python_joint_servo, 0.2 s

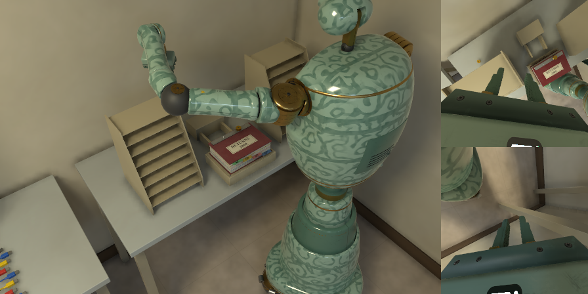R joints 13 34 -112 65 -29 -59 -111, 134 -281 592, 52 1 -85, 85 1 52, 22. L joints 116 65 -100 85 -108 103 -55, 512 405 1225, 23 -19 -96, -68 -73 -2, 44. Torso joints 424. Base. Camera -671 887 2041, 63 -37 -69, -55 -83 -6
right.servo_j([0.227, 0.588, -1.959, 1.134, -0.507, -1.033, -1.935])
right.gripper.move(0.022)
left.servo_j([2.028, 1.132, -1.741, 1.476, -1.884, 1.799, -0.960])
left.gripper.move(0.044)
torso.move(0.424)
base.move(0.000, 0.000, 0.000)

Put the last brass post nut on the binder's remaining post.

right.servo_j([0.226, 0.588, -1.958, 1.137, -0.504, -1.037, -1.938])
left.servo_j([2.028, 1.136, -1.741, 1.476, -1.884, 1.799, -0.962])
base.move(-0.002, 0.024, -0.030)
